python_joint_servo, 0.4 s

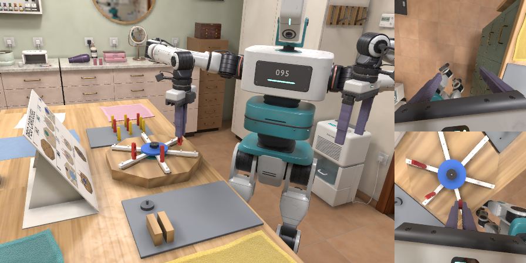R joints 112 66 -104 118 -79 92 -33, 389 -296 1010, -1 -1 -100, -100 10 0, 11. L joints 112 58 -85 118 112 -106 -54, 364 248 1107, 0 0 -100, 89 -45 0, 115. Torso joints 384. Base. Camera 1314 146 1442, -86 -35 -38, -39 92 5
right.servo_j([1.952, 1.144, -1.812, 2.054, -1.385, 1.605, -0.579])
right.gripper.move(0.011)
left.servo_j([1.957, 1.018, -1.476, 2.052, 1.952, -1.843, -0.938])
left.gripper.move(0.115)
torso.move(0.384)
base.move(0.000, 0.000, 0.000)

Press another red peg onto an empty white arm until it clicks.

right.servo_j([1.929, 1.140, -1.817, 2.061, -1.402, 1.569, -0.583])
right.gripper.move(0.000)
